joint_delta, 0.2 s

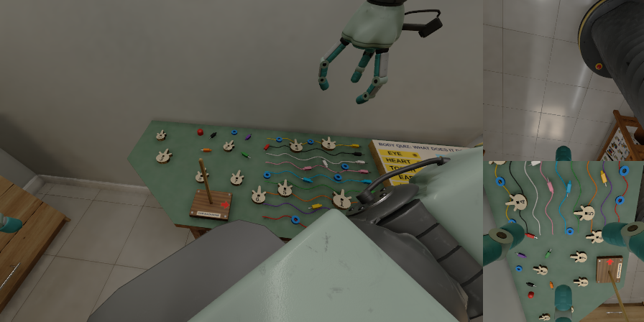R joints 16 129 -8 115 -85 101 59, 289 -466 371, 1 -4 -100, -24 97 -4, 76, tips 0 -46 146, 40 23 147, -40 23 147. L joints 124 54 -94 126 -101 120 -58, 347 240 340, 0 0 -100, 0 -100 0, 142, tips 0 82 147, 71 -41 147, -71 -41 147. Torso joints 328. Base. Head -34 50. Camera 87 -44 598, 53 -36 -77, -56 -83 0

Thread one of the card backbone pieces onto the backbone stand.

R563502425510472509368501i500500500m500500500 B500500500
